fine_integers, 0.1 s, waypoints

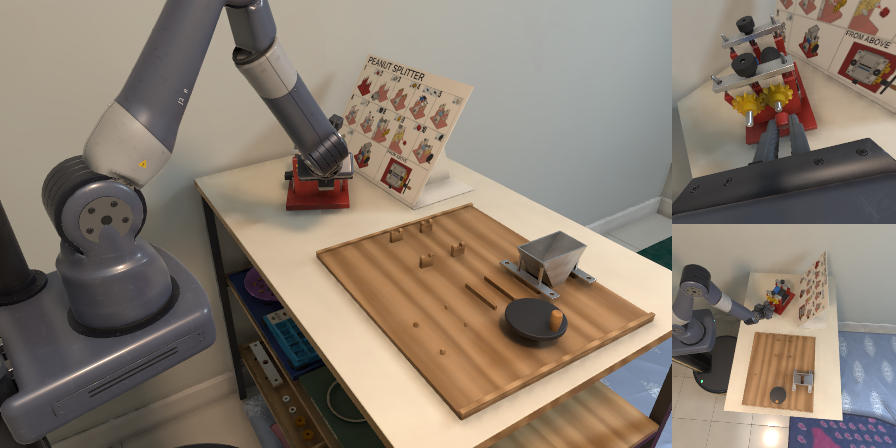R 558 115 942, 50 62 -60, 78 -62 0, 17. Base. Camera -72 -687 1423, 54 67 -51, 76 -65 -3
55779,11507,94244,-22635,-10898,-11266,1667,0,0,0

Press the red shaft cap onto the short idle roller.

55761,11493,94250,-22812,-10769,-11251,32,-8,-108,-1
